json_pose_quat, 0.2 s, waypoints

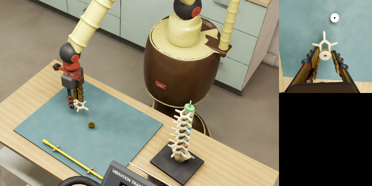R 601 -199 83, -1 0 -100, 99 11 -1, 35. Base. Camera 1500 678 1417, -60 -37 -72, -57 82 5
{"arm": {"position": [0.601, -0.199, 0.083], "rotation": [0.005, -0.667, -0.745, 0.003], "gripper": 0.035}, "base": [0.000, 0.000, 0.000]}

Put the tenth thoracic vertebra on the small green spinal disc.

{"arm": {"position": [0.600, -0.191, 0.090], "rotation": [0.002, -0.680, -0.733, 0.002], "gripper": 0.031}}
